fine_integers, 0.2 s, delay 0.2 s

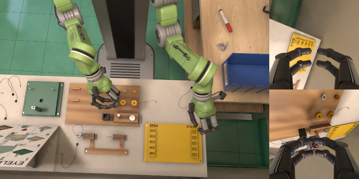R 435 -16 108, 53 31 -79, -9 95 31, 0, tips 18 -7 130, 18 6 130, -18 9 131, -18 -10 131. L 516 343 152, 61 20 -77, 70 30 64, 13, tips 18 14 131, 18 -14 131, -18 -14 131, -18 14 131. Base. Camera 595 89 976, -26 -1 -97, -3 100 0
43505,-1588,10811,-26,25310,4374,0,1842,-729,12991,1842,571,13016,-1842,914,13103,-1842,-961,13101,51587,34342,15207,14573,21704,7551,1264,1842,1431,13072,1842,-1432,13060,-1842,-1431,13055,-1842,1430,13054,0,0,0

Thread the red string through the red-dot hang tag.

43334,-787,10865,-24,25306,4367,5,1842,-570,12958,1842,336,12883,-1842,423,12857,-1842,-469,12857,50263,32595,14351,16219,21409,7057,614,1842,1091,13075,1842,-1222,13059,-1842,-1221,13054,-1842,1219,13053,0,5,2
